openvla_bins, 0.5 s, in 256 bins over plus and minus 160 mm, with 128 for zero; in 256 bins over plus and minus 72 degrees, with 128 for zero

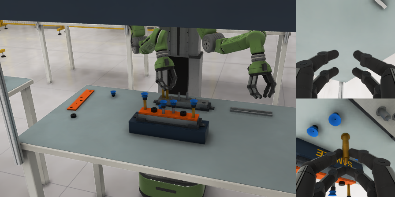R 97 -53 1507, 17 98 -3, 95 -15 28, 7, tips 18 -11 147, 18 12 147, -18 6 145, -18 -5 145. L 502 -16 1358, 11 99 0, 98 -11 16, 25, tips 18 21 147, 18 -20 147, -18 -21 147, -18 21 147. Base. Camera 726, -3 -91 -42

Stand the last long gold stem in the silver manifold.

227 121 139 127 105 117 0 128 128 128 128 128 128 128 128 128 128 128 128 128 128 128 128 128 128 51 128 128 128 128 128 128 128 128 128 128 128 128 128 128 128
